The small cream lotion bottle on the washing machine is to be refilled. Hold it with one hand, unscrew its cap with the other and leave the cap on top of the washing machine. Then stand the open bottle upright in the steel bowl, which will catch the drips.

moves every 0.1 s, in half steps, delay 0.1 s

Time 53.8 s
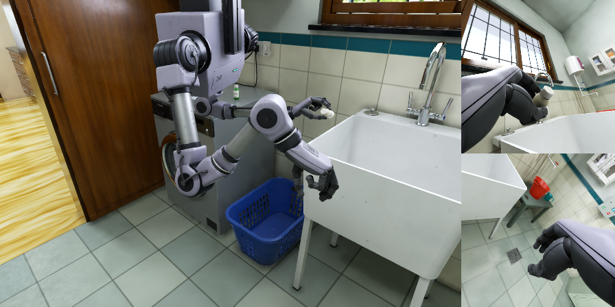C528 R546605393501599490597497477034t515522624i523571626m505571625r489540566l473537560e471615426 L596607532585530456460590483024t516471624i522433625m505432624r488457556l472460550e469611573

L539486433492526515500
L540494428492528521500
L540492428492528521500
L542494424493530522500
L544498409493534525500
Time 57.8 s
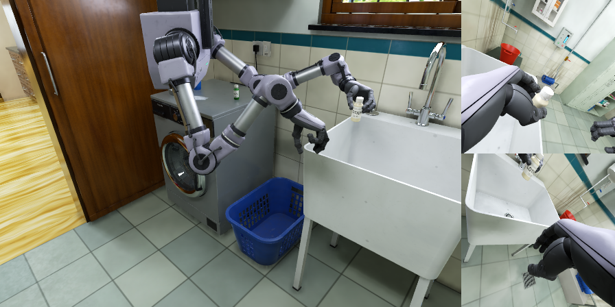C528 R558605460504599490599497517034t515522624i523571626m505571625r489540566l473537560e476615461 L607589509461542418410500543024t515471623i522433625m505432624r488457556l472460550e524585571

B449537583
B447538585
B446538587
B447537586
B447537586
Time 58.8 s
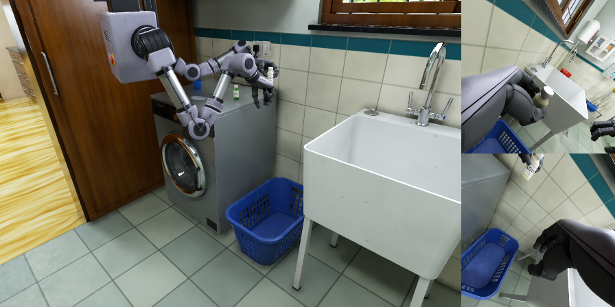C528 R525606569509599495571497571034t515522624i523571626m505571625r489540566l473537560e458615522 L537590638516542411402500482024t515471623i522433625m505432624r488457556l472460550e434585639

B456532571
B459530567
B463528561
B467525555
B470523550
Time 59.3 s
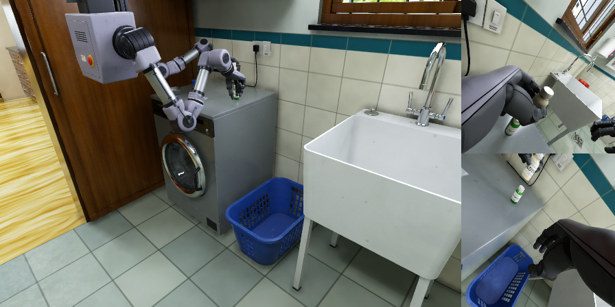C528 R496605602510599497552497585034t515522624i523571626m505571625r489540566l473537560e442615541 L492589671537542417409500459024t515471623i522433625m505432624r488457556l472460550e391585649

B475519542
B479516535
B484513528
B488509520
Lt504474491 B493506512
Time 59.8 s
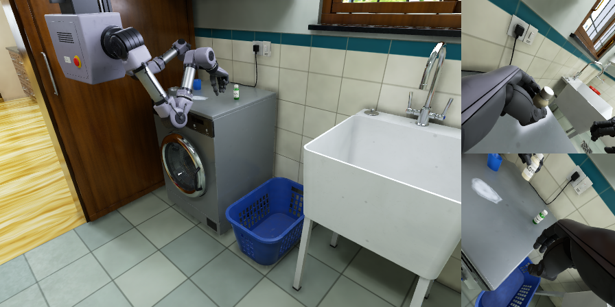C528 R479606616510599499541497591034t515522624i523571626m505571625r489540566l473537560e432615548 L465589684546542422414500449024t515471623i522433625m505432624r488457556l472460550e369585650

hold
hold
hold
hold
hold
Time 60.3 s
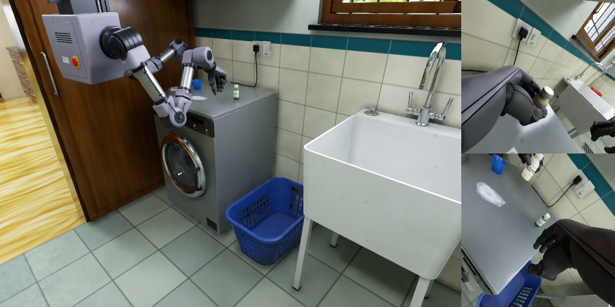C528 R478605617510599499540497591034t515522624i523571626m505571625r489540566l473537560e432615549 L464589685547542422415500448024t515471624i522433625m505432624r488457556l472460550e367585650

hold
hold
R501500501 L501502499
R502498511504500499500 L504514496
R502494523509498498500 L507530493
R504490537512498495500 L511546488499500499500
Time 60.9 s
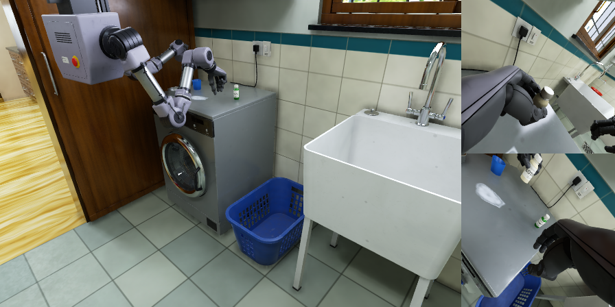C528 R478605619511599502540494592034t515522624i523571626m505571625r489540566l473537560e431616550 L465592684547542422414500448024t515471624i522433625m505432624r488457556l472460550e367586649

R505488547513498494500 L515554484
R507488556516498494500 L519562480496500498500
R508486560517496492500 L521566478
R508484563519496491500 L522572477496498498500
R507484561518496490500 L521570478
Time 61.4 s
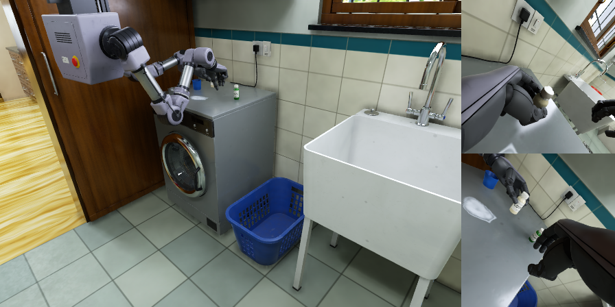C528 R480601634517597516536479591034t515522624i523571626m505571625r489540566l473537560e425616563 L470608679548539421415500448024t515471624i522433625m505432624r488457556l472460550e368586647

R507486561518498490500 L515564484
R508486560516498491500 L510550491
R506488557515498492500 L506536497
R505490550513498494500 L503524500
R502492536510498496500 L500514500
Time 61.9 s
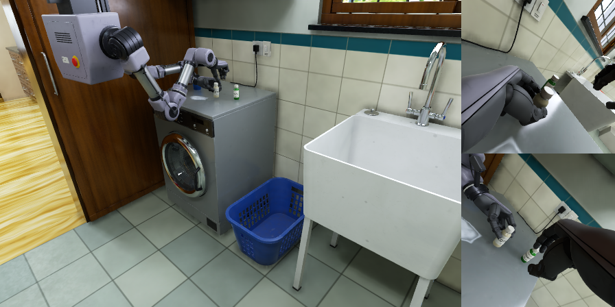C528 R482598650524593529532464588034t515522624i523571626m505571625r489540566l473537560e419614574 L472621677548538421415500448024t515471624i522433625m505432624r488457556l472460550e369583650

R502496523507498496500 L500508500
R501498513
L500502500t502479494i499510498m500511496
Lt500493498i500503499m500504499
Lt499500500i500499500m500499500
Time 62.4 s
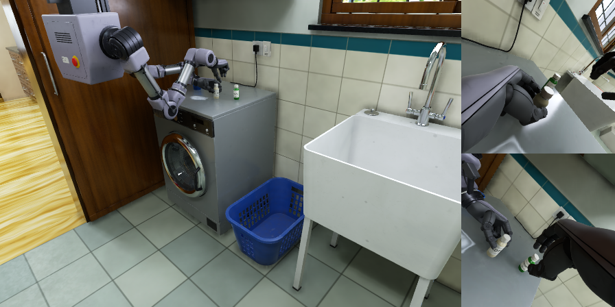C528 R483597653525591532531461587034t515522624i523571626m505571625r489540566l473537560e418614576 L472622676548538421415500448025t516472624i522433625m505432625r488457556l472460550e369582651

Lt500501500
Li500499500m500499500
Li500499500
Lt500502499i500497500m500497500
Lt500508499i501493500m500493500r500501503l500501503
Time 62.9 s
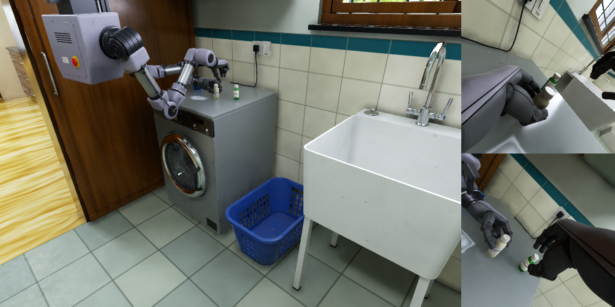C528 R483597653525591532531461587034t515522624i523571626m505571625r489540566l473537560e418614576 L472622676548539421415500448030t516475624i523430625m505430625r488457556l472460550e369582651

Lt500512500i501492500m500489500r500502506l500501504
Lt500508500m500494500r500503507l500501504
Li500498500m500498500r500502506l500501505
Lm500502500r500501504l500501504
Lt500500501i500499500m500501500l500501504
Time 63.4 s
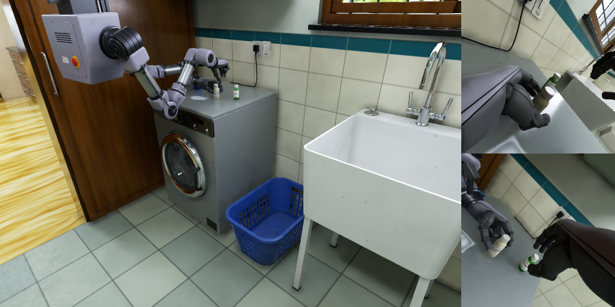C528 R483597653525591532531461587034t515522624i523571626m505571625r489540566l473537560e418614576 L472622676548539421415500448047t515484624i523423625m505422625r489460564l473462557e369582651

Lr500500502
L500498503t500501500i500498500m500498500r500500501
L495494510504500502500t500501500
L489490518507500505500
L486488521508500506500
L486486521508500506500
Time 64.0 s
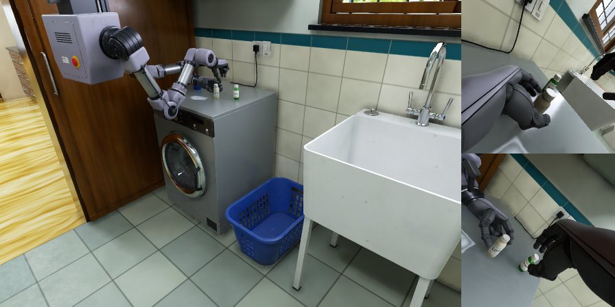C528 R483597653525591532531461587034t515522624i523571626m505571625r489540566l473537560e418614576 L471621679547542423415500448050t515486624i523421625m505420625r489460566l473462559e368583650

L491490514506500503500
hold
hold
hold
hold
R501502507497502503500 L506504492t500501500i500499500m500499500
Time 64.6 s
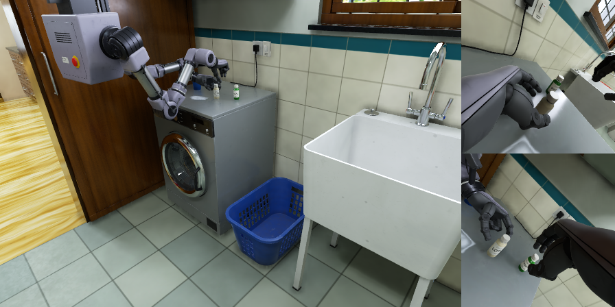C528 R483597653525591532531461587034t515522624i523571626m505571625r489540566l473537560e418614576 L469619681547545424415500448050t515486624i523421625m505420625r489460566l473462559e368584650

R502508514493502507500 L512510484501500499500t500498500i500501500m500501500
R503510524490502509500 L512510481i500500501m500500501
R501514528487500512500 L509506486t500488499i500505500m500505500r500500499l500500499
R500514535485500513500 L505502493t500499500i500501500m500501500r500500501l500500501
R495512539484502515500 Lt500498500i500504500m500504500r500500501
